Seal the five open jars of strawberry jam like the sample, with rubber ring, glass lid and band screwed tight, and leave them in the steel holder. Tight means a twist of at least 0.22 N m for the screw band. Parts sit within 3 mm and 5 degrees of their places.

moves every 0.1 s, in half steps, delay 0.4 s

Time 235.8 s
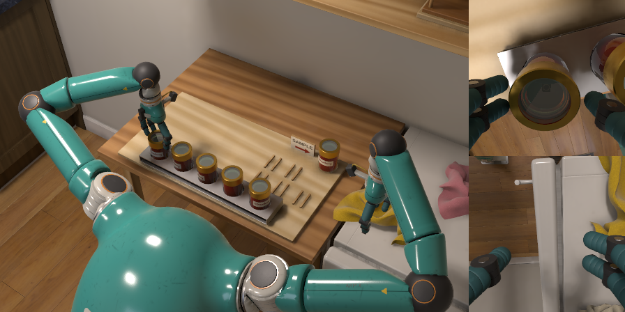C547 R570792471500600500556500583063t500459646i512540646m488540647e582764404 L433818567500600500570500428066t500542645i512459647m488459646e361771550

L500500503500390500500
L498500501499390498500
L500500500499400498500
L500500500500438500500
L500500500500478500500
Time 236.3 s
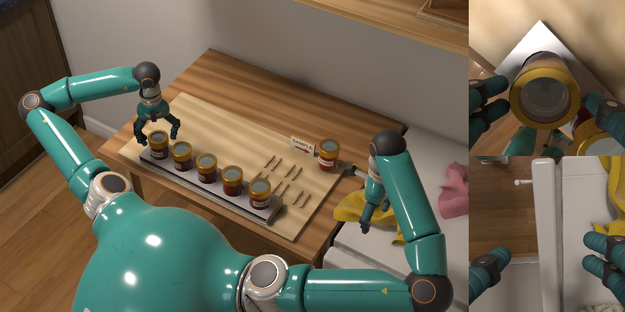C547 R570792471500600500556500583063t500459646i512540646m488540647e582764404 L433818568500600500597500523066t500542645i512459647m488459647e361771550

hold
hold
Lt500491500i500508500m500508500
Lt500488500i500512500m500512500
Lt500488500i500512500m500512500
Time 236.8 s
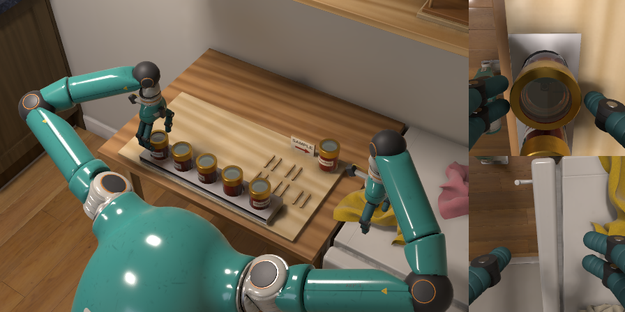C547 R570792471500600500556500583063t500459646i512540646m488540647e582764404 L433818568500600500560500580066t500542645i512459647m488459647e361771550

Lt500493499i500506499m500505499
Lt500480495i500515497m500514497
Lt500468488i500524493m500523493
Lt500467488i500525493m500524493
Lt500466487i500528492m500527492
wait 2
L500502500500520500500
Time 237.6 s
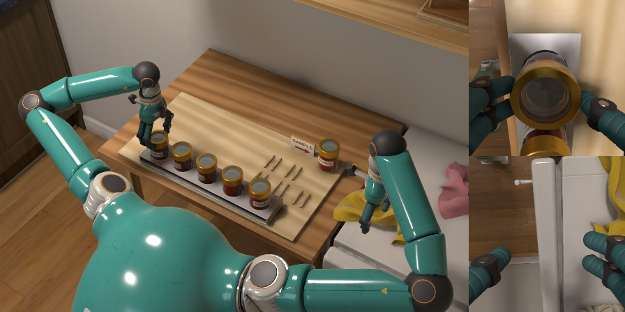C547 R570792471500600500556500583063t500459646i512540646m488540647e582764404 L433818568500600500561500580051t500534645i512466647m488466646e361771550

L500508500501556502500
L499514498501582502500
L499516498500590500500
L499516498500590500500
L497518500500592500500
L497518500498592501500
L497516500500592503500
